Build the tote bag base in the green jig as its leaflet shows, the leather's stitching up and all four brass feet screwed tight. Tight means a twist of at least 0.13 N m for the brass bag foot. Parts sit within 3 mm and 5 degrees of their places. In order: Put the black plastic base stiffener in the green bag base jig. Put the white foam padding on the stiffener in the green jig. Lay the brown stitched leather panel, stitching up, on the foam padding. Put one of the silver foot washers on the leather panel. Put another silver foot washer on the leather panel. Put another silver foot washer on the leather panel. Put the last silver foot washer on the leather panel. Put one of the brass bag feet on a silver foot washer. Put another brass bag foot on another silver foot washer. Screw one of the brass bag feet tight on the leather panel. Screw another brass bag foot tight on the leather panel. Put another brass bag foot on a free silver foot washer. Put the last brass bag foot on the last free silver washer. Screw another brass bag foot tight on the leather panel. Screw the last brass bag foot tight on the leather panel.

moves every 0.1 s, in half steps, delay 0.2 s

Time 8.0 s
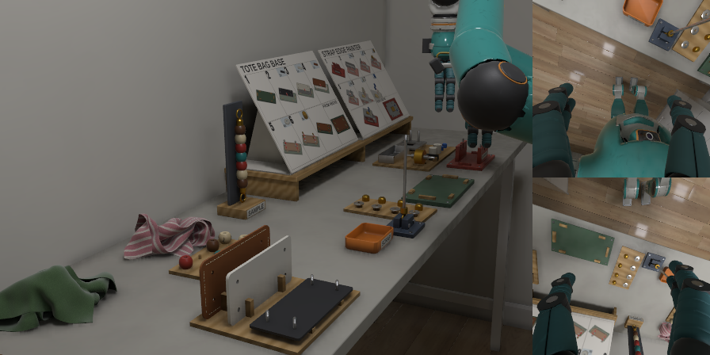C515 R594556602499600500481500402126t500425646i512574647m488574647e626533658 L590559533500600501519499598126t500575645i512426647m488426647e575534467

hold
R500502500 L500502500
Re503494503 Le501498497
Re506488504 Le500492496
R500502500e508484505 Le502488493
Re511482507 L500504500e503486490
Re513478506 Le505484490
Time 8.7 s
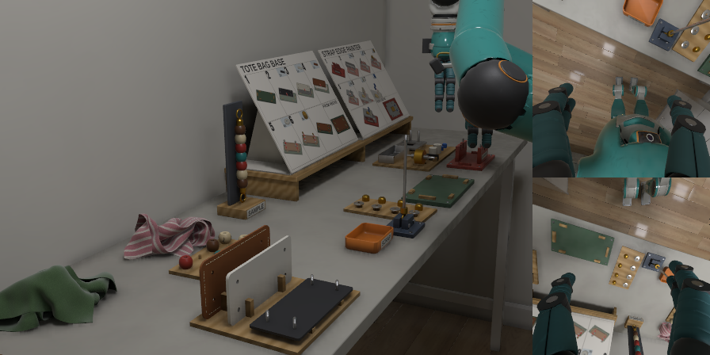C515 R594556602499600500481500402126t500425646i512574647m488574647e627531659 L590559533500600501519499598126t500575645i512426647m488426647e575533466

Re513474506 Le507480489
Re515472507 Le508476486
Re517468505 Le512474487
R500504500e517470505 L500504500499500498500e510478488
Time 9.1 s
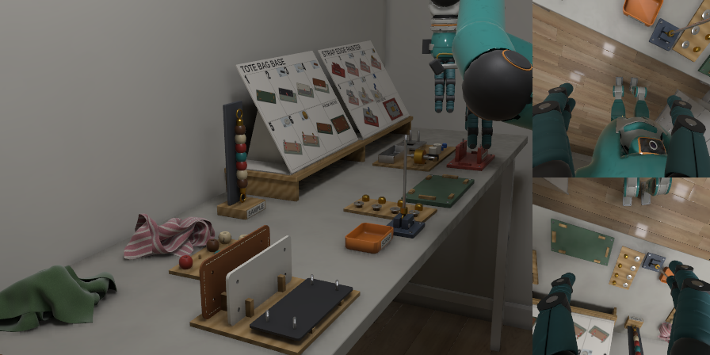C515 R594556602499600500481500402126t500425646i512574647m488574647e630525660 L590559533500600501519499598126t500575645i512426647m488426647e576528464

Re516468503 L500500500e513474489
Re518468502 Le517472487
R500500500e519468499 L502500499e519472487
Re519470499 Le517476489
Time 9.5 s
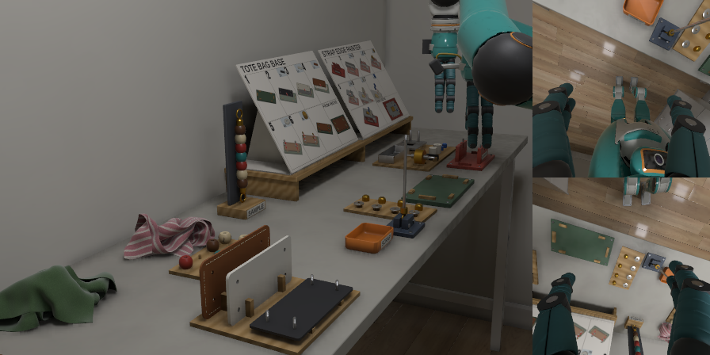C515 R594556602500600500481500402126t500425646i512574647m488574647e633518661 L590559533501600500518500598126t500575645i512426647m488426647e579522461

R500500500e515478499 L500500500e514484493
Re510486498 L500498500e509488495
R500496500 Le506490498
hold
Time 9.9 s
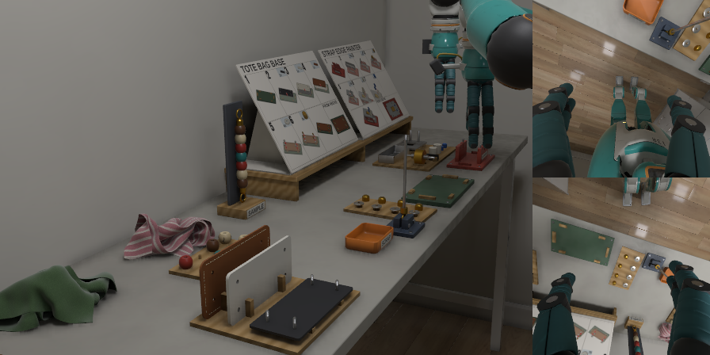C515 R594556602500600500481500402126t500425646i512574647m488574647e637513660 L590559533501600500518500598126t500575645i512426647m488426647e582518460

R500496500
hold
hold
E500542
hold
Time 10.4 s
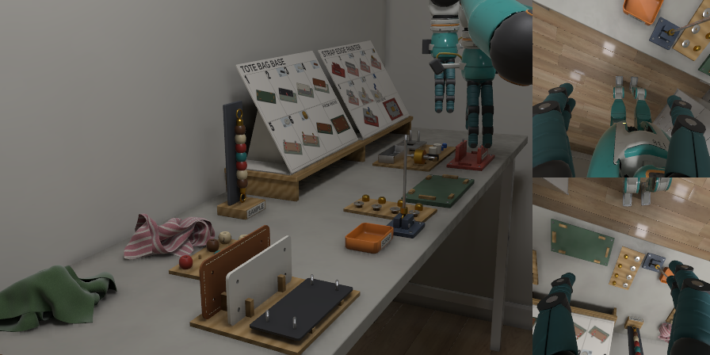C515 R594556602500600500481500402126t500425646i512574647m488574647e637513660 L590559533501600500518500598126t500575645i512426647m488426647e582518460

hold
hold
hold
hold
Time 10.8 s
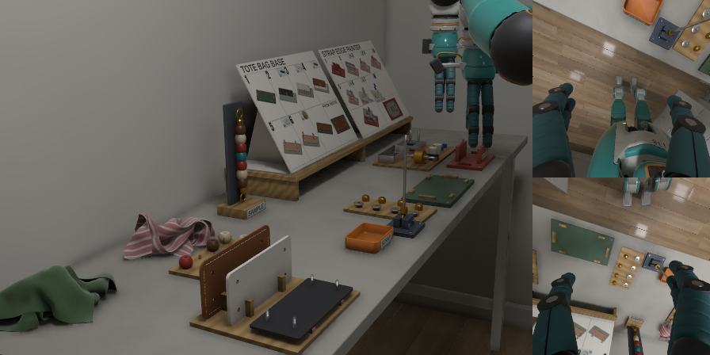C515 R594556602500600500481500402126t500425646i512574647m488574647e637513660 L590559533501600500518500598126t500575645i512426647m488426647e582518460

E495506
E474526
E445556
E420582
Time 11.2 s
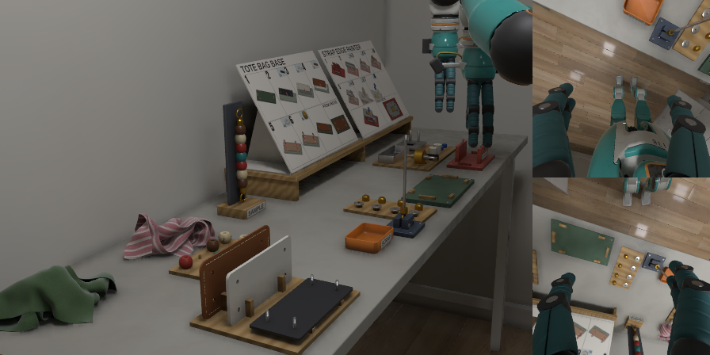C515 R594556602500600500481500402126t500425646i512574647m488574647e637512660 L590559533501600500518500598126t500575645i512426647m488426647e582518460

E413590
E427575
hold
hold
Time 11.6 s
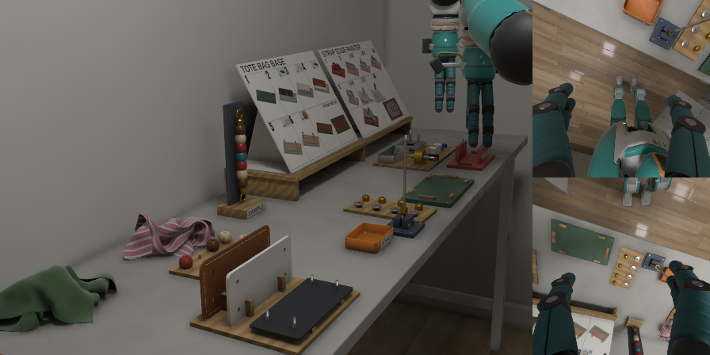C515 R594556602500600500481500402126t500425646i512574647m488574647e637512660 L590559533501600500518500598126t500575645i512426647m488426647e582518460

hold
hold
hold
hold
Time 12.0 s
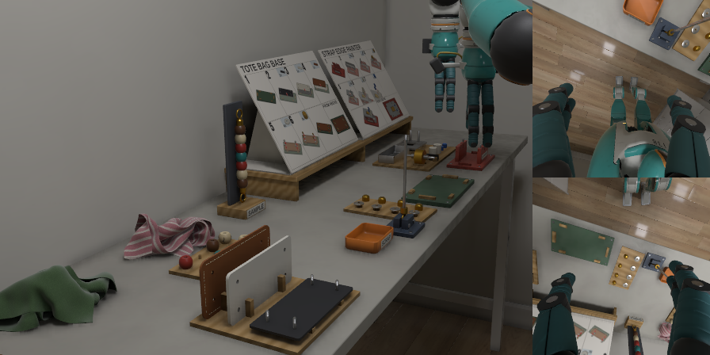C515 R594556602500600500481500402126t500425646i512574647m488574647e637512660 L590559533501600500518500598126t500575645i512426647m488426647e582518460

hold
E504500
E522500
E551500
E585500
E615500
E636500
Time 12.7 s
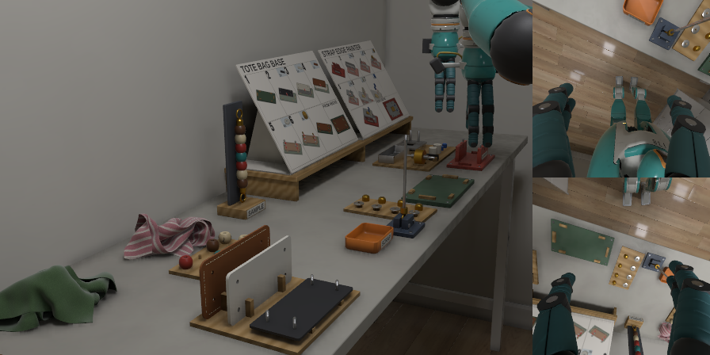C515 R594556602500600500481500402126t500425646i512574647m488574647e637512660 L590559533501600500518500598126t500575645i512426647m488426647e582518460

E645500
E642500
E627500
E601500
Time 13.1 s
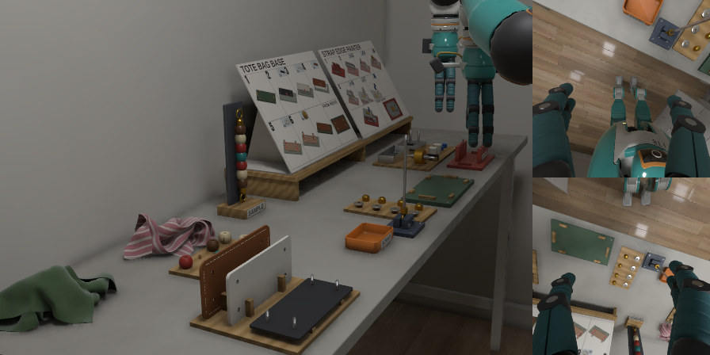C515 R594556602500600500481500402126t500425646i512574647m488574647e637512660 L590559533501600500518500598126t500575645i512426647m488426647e582518460

E567500
hold
hold
hold
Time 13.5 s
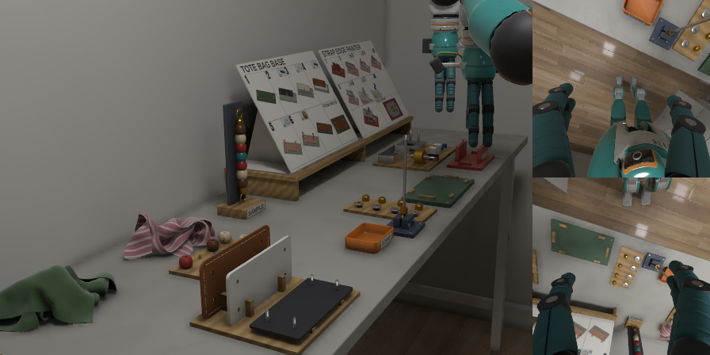C515 R594556602499600500481500402126t500425646i512574647m488574647e637512660 L590559533501600500518500598126t500575645i512426647m488426647e582518460

hold
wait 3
B500501499
B502504498
B504508496
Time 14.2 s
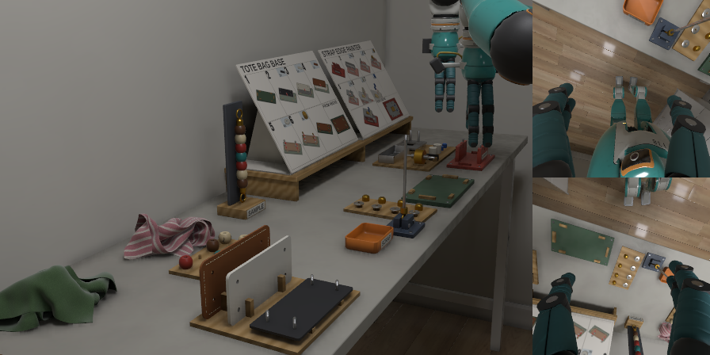C515 R594556602499600500481500402126t500425646i512574647m488574647e637512660 L590559533501600500518500598126t500575645i512426647m488426647e582518460

B505512494
B506515491
B508518489
B510522487
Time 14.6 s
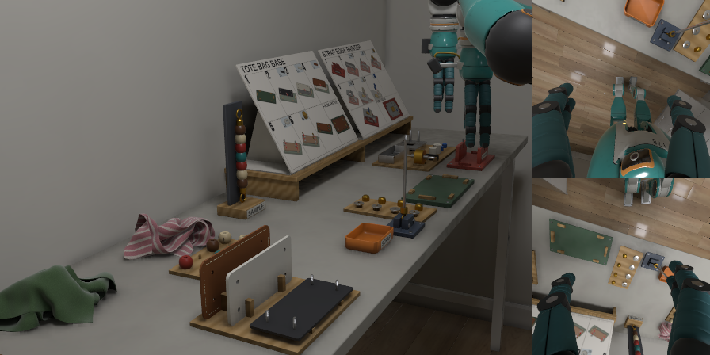C515 R593556600499600500479500402126t500425646i512574647m488574647e636512657 L588559531501600500520500598126t500575645i512426647m488426647e578518457

B511525486
B512528484
B514531483
B515533482
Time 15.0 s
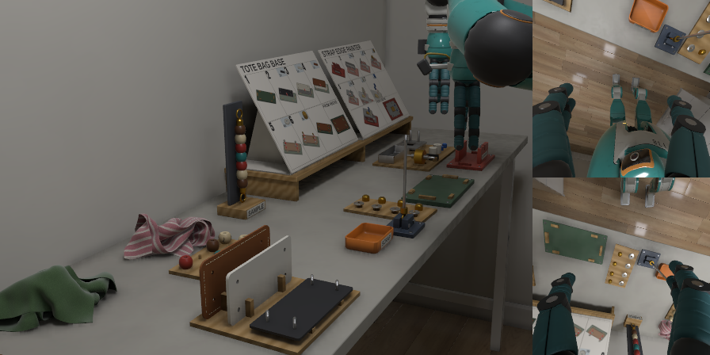C515 R589556594499600500476500403126t500425646i512574647m488574647e635512649 L581559526501600500524500597126t500575645i512426647m488426647e568518452

B515534480
B516535479
B517537479
B517538479
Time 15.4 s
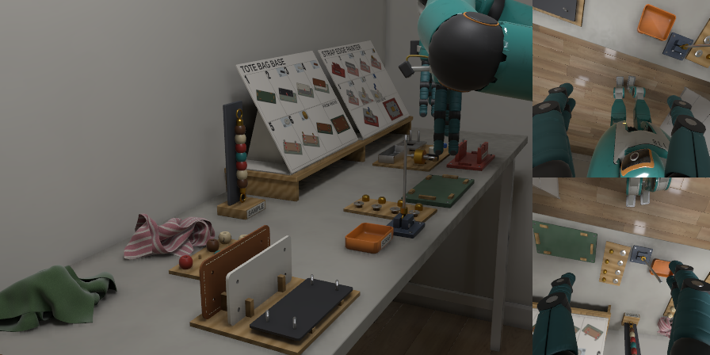C515 R583556587500600500470500405126t500425646i512574647m488574647e632512639 L572559519501600500529500596126t500575645i512426647m488426647e554518446

B517538478
B517538478
B517538478
B517538479
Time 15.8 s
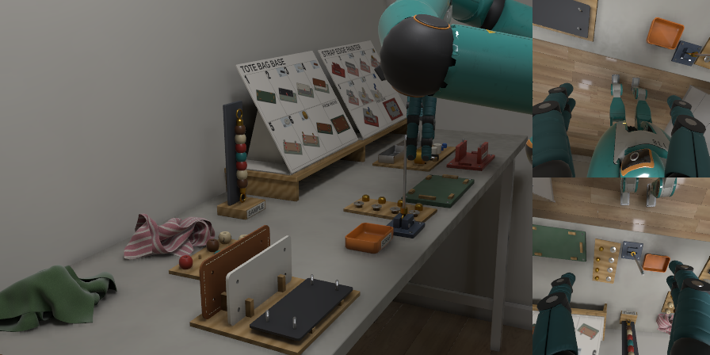C515 R576556579500600500464500407126t500425646i512574647m488574647e628512628 L560559512501600500536500593126t500575645i512426647m488426647e537518440

B516536480
B515534480
B515533481
B514530483
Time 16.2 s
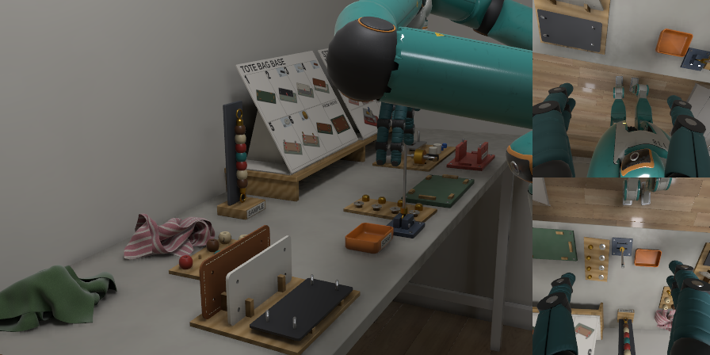C515 R568556571500600500458500409126t500425646i512574647m488574647e624512617 L548559505501600500541500591126t500575645i512426647m488426647e521518436

B512528484
B511525485
B510522487
B508518490
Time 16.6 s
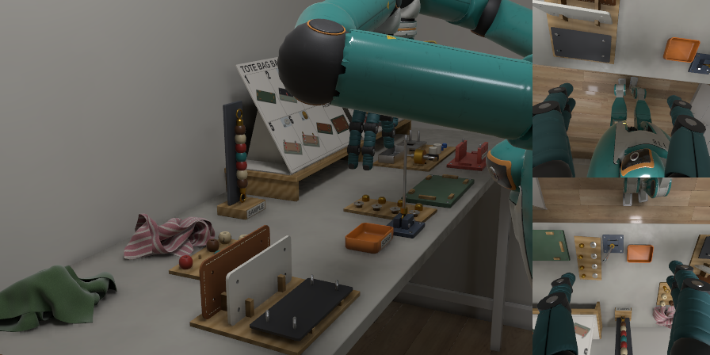C515 R562556566500600500453500412126t500425646i512574647m488574647e620512609 L538559501501600500546500589126t500575645i512426647m488426647e509518433

B506515492
B505512494
B503508495
hold
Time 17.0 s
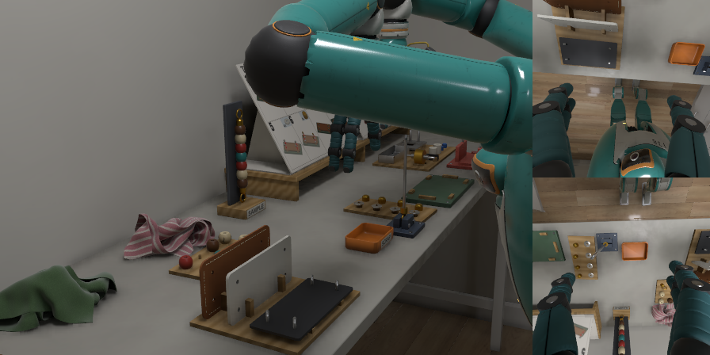C515 R558556562500600500451500413126t500425646i512574647m488574647e617512604 L533559498501600500549500587126t500575645i512426647m488426647e502518431

hold
hold
E490501
E465505
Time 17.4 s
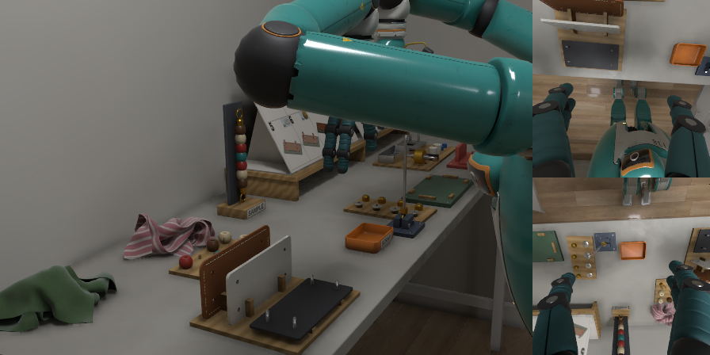C515 R558556562500600500450500413126t500425646i512574647m488574647e617512604 L532559498501600500549500587126t500575645i512426647m488426647e501518431

E432509
E400513
E381516
E380516
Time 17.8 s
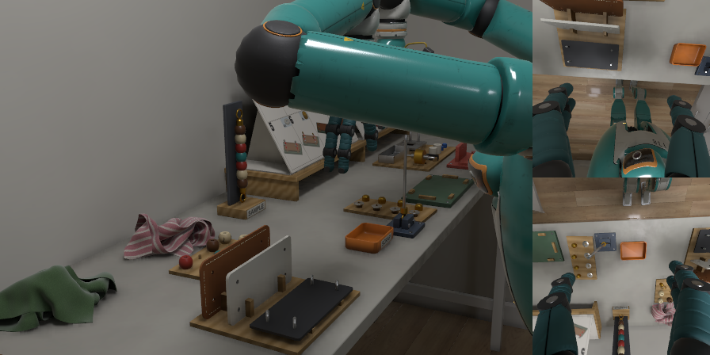C515 R558556562500600500450500413126t500425646i512574647m488574647e617512604 L532559498501600500549500587126t500575645i512426647m488426647e501518431

E397514
E429509
hold
hold
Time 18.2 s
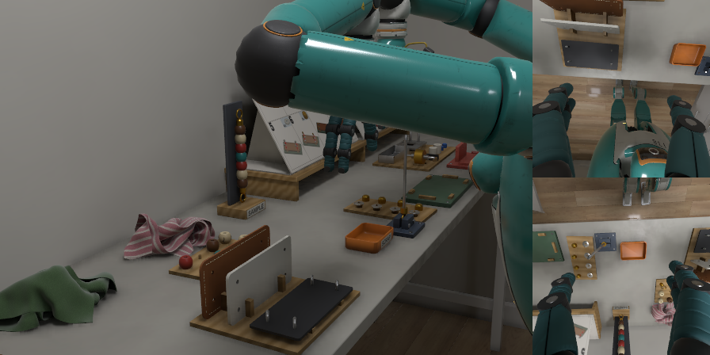C515 R558556562500600500450500413126t500425646i512574647m488574647e617512604 L532559498501600500549500587126t500575645i512426647m488426647e501518431

hold
hold
hold
hold
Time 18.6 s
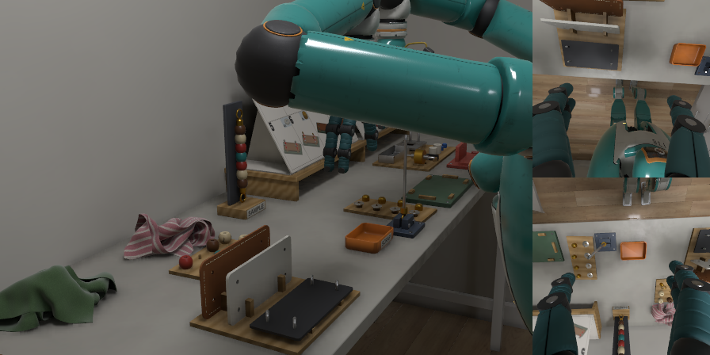C515 R558556562500600500450500413126t500425646i512574647m488574647e617512604 L532559498501600500549500587126t500575645i512426647m488426647e501518431

R501500502t500501500i500499500m500499500 L499500498500502500500t500499500i500501500m500501500
R508500512500506500500t500509500i500491500m500491500 L491502487500508500500t500491500i500509500m500509500e501492480
R517500528500516500500t500512500i500488500m500488500 L478506472500518500500t500488500i500512500m500512500e502486453
R532500554500530500500t500511499i500489499m500489499 L460508445500536500500t500489500i500511500m500511500e502498424
R545500578500542500500t500508499i500491499m500491499 L443512423500550500500t500492500i500511500m500511500e506512401
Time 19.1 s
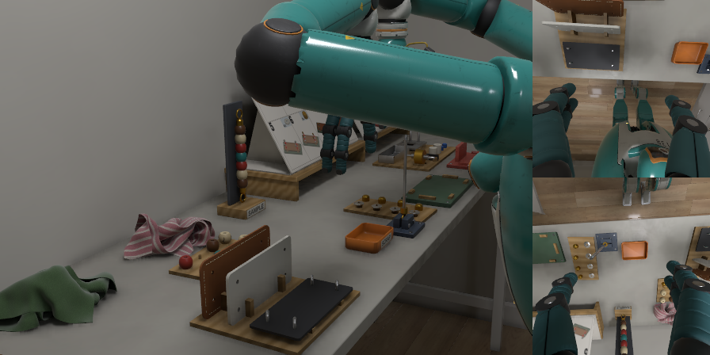C515 R560556565500600500445500416114t500433646i512565647m488565647e620512605 L529559495501600500555500583115t500567646i512435647m488435647e501516427

R555500593500550500500t500506500i500496500m500496500 L429516408500560500500t500494500i500511500m500511500
R559504600500554500500t500498501i500497501m500497501 L424516402500564500500t500494500i500511500m500511500
R559514603500556500500t500508502i500489501m500489501 L423518400500566500500t500494500i500511500m500511500
R559526603502558499500t500501500i500499500m500499500 L423516400498568501500t500493500i500511500m500511500
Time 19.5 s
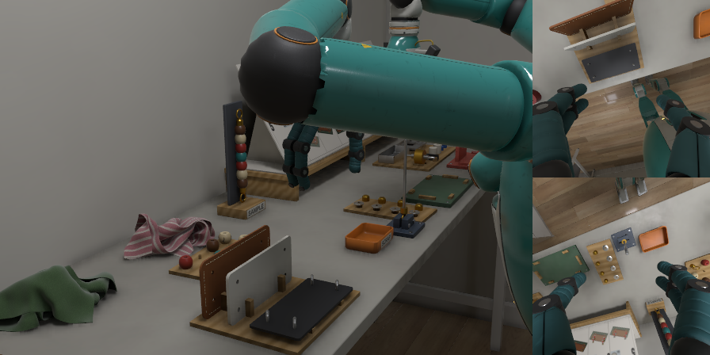C515 R571556584499600500419499441100t500441646i512557647m488557647e641512607 L515562476501600500585499553092t500557646i512448647m488448647e504520403

R557542599500560497500t500503500i500499500m500499500 L423516400498568501500t500492500i500511500m500511500
R554554591499560498500t500499498i500504499m500504499 L423516400500568500500t500492500i500512500m500512500
R550568587500560500500t500500499 L421518399500568500500t500491500i500512500m500512500
R547576581503560500500 L421516401498568501500t500491500i500512500m500512500
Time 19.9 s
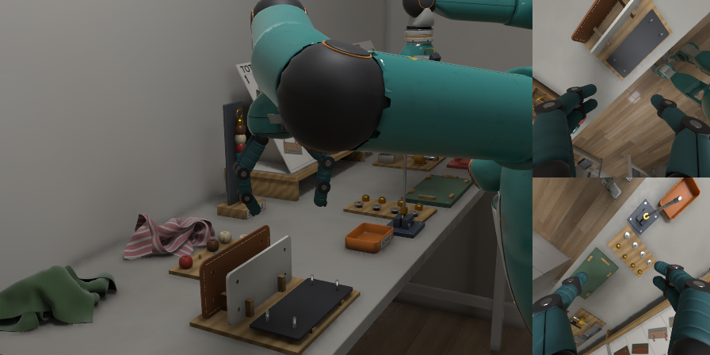C515 R584565605500600499402500482093t500444646i512554647m488554647e658513605 L497566454501600501600499506070t500549646i512461647m488461647e514520381

R546582577502558499500 L425516406498564501500t500491500i500512500m500512500
R543586574500556500500 L433514415498558501500t500489500i500513500m500513500
R538582568500552500500 L451510439500544500500t500488500i500506500m500506500
R534574560503548500500 L470506460500530500500t500487499i500506499m500506499
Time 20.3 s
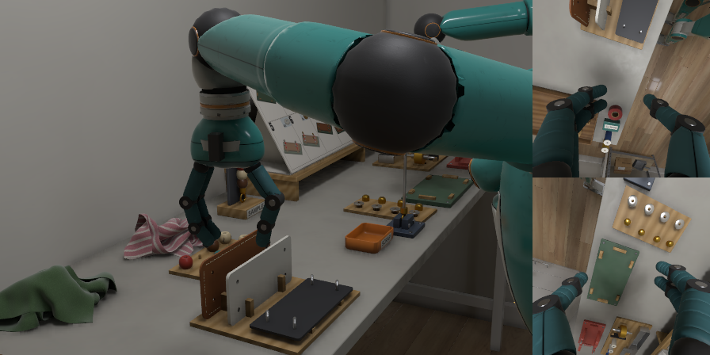C515 R594582622500600500403500525095t500443645i512556646m488556646e665514603 L481570434500600500592500461044t500537646i512476647m488476647e523517371

R524554543503534500500 L484504482498514501500t500487499
R517532525500520500500 L496502495498504501500t500496499i500505499m500505499
R508514512500510500500 L500500500t500490496i500511497m500511497
Lt500498500i500501500m500501500
